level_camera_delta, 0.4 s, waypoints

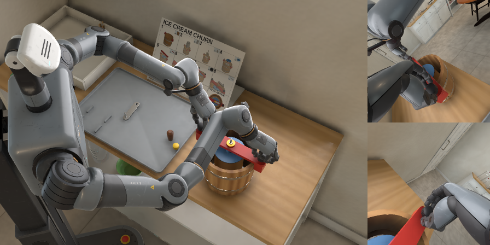R 248 1336 870, -1 100 0, 93 1 -35, 27, tips 17 24 124, 25 67 124, 6 68 124, -13 41 57. L 38 1331 1005, 0 100 1, -66 -1 75, 27, tips 18 -24 123, 25 -68 124, 6 -67 124, -13 -42 57. Base. Camera 1572, -2 79 61, 100 2 0

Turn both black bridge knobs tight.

R500499499500401500508t500496500i500504500m500504500r500499501 L502499498500402499506t500503500i500497500m500496500r500500500 B500500500
